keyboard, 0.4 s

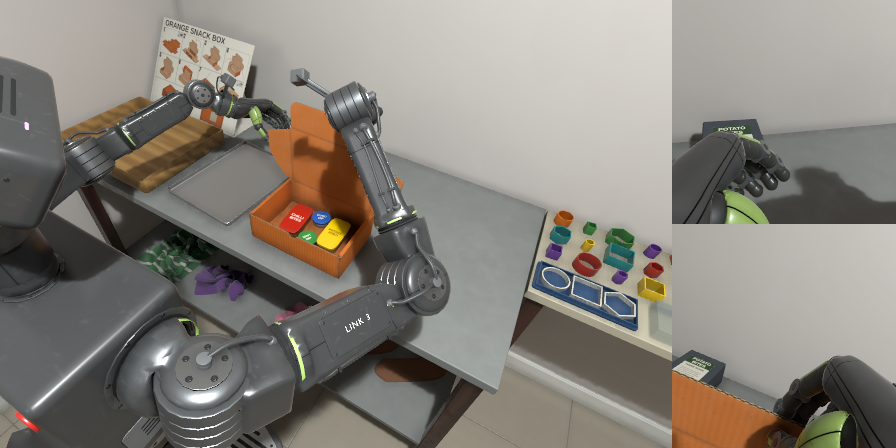R 42 424 726, -16 89 43, 49 -31 82, 0, tips 17 44 121, 22 56 125, 5 55 123, -13 54 121, -26 57 108. L -120 555 897, 65 70 -29, -50 11 -86, 60, tips 15 -9 125, 21 -84 125, 4 -85 125, -13 -85 122, -27 -87 109. Base. Camera 1564, 4 70 71, 100 -6 0

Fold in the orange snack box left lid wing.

R> little 0 2 0 L> d4 f5 s37 e4
